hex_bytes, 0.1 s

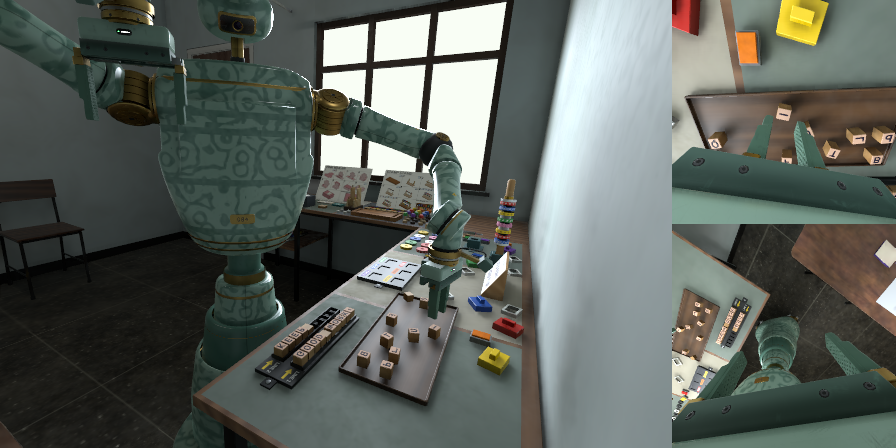R -305 -32 517, 0 100 0, -96 0 -27, 110. L 247 362 668, 0 100 1, -69 1 -72, 31. Base. Camera 437, 1 24 97, 100 -4 0

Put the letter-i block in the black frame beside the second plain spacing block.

8008008008008008000008048018777F97F47E5B7F800800800
